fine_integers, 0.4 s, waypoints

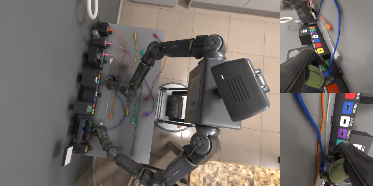R 568 -83 12, 32 -75 -58, 92 39 0, 17, tips 15 25 124, 15 69 125, 6 44 74, -9 40 66, -21 39 59. L 610 277 46, 82 3 -58, -3 100 0, 7, tips 16 -31 124, 16 -61 125, 6 -45 63, -10 -42 56, -22 -42 51. Base. Camera 340 145 1131, 2 -14 -99, -99 -15 1
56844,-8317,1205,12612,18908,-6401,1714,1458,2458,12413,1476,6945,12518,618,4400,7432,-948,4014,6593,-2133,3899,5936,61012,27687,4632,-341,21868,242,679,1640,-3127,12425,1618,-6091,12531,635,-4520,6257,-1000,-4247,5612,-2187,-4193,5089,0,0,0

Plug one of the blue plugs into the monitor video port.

56897,-8335,1013,12607,18932,-6435,1763,1474,2455,12415,1508,7106,12558,610,4397,7438,-954,4051,6518,-2114,3898,5928,60948,27850,4782,744,22355,-214,0,1591,-4427,12024,1846,-4535,11970,627,-4493,6321,-1008,-4206,5626,-2117,-4111,5156,3,10,-4
